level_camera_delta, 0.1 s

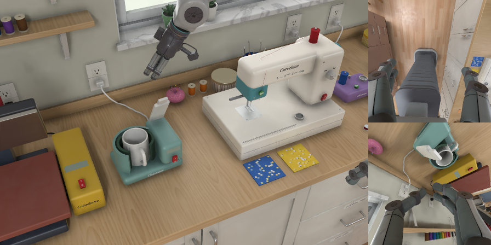R -99 627 941, -49 86 12, -24 0 -97, 12, tips 0 -15 145, 12 14 147, -12 14 147. L 305 508 364, 0 100 0, -41 0 91, 126, tips 0 75 145, 12 -74 147, -12 -74 147. Camera 958, -1 66 75, 100 2 0

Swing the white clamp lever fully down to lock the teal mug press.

R501508500500499500495t500504500i500496500m500496500 L500500500500500500500
